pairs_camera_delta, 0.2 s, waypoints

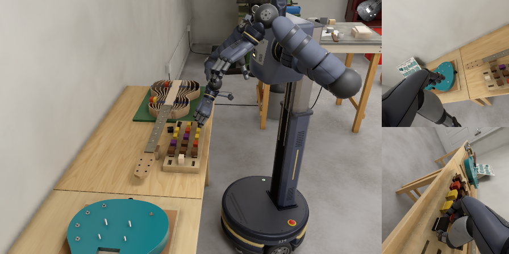R 45 -12 1599, -39 75 53, -12 53 -84, 14, tips 15 26 124, 15 68 125, 7 43 72, -10 40 64, -21 39 57. L 130 -161 1056, 3 85 52, 97 -14 18, 96, tips 15 12 123, 21 -106 124, 4 -106 125, -13 -107 122, -28 -104 102. Base. Camera 877, -3 -85 -52

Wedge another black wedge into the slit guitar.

R: position x=+0 y=+0 z=+0 grip=-14 thumb thumb_x=+1 thumb_y=+16 thumb_z=-4 index index_x=+2 index_y=-15 index_z=-4 middle middle_x=+0 middle_y=+0 middle_z=-3 ring ring_x=+0 ring_y=+0 ring_z=-3 little little_x=+1 little_y=+1 little_z=-2 | L: position x=+0 y=+0 z=+0 | base forward=+0 left=+0 turn_left=+0.0
